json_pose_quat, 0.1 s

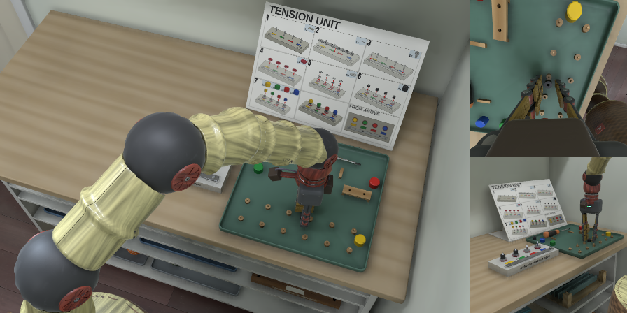R 596 -158 31, 0 1 -100, -86 -51 0, 29. Camera 35 -401 1153, 44 35 -83, 60 -80 -3
{"arm": {"position": [0.596, -0.158, 0.031], "rotation": [0.003, -0.868, 0.497, 0.002], "gripper": 0.029}}

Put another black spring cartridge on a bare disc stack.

{"arm": {"position": [0.595, -0.158, 0.028], "rotation": [0.004, -0.868, 0.497, 0.001]}}
